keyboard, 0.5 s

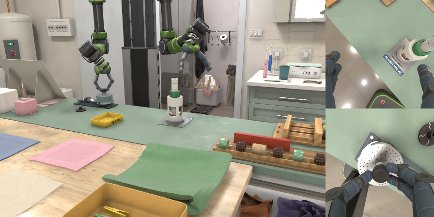R -344 360 1640, 0 100 -1, -97 0 -22, 21, tips 0 -20 145, 12 18 146, -12 18 146. L 156 226 1440, 15 87 -47, -95 0 -30, 126, tips 0 75 145, 12 -74 147, -12 -74 147. Base. Camera 465, -1 28 96, 100 2 0

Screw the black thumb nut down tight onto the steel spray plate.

R> r1 q1 x16 thumb 0 5 -2 index 0 -3 -1 middle 0 -2 -1
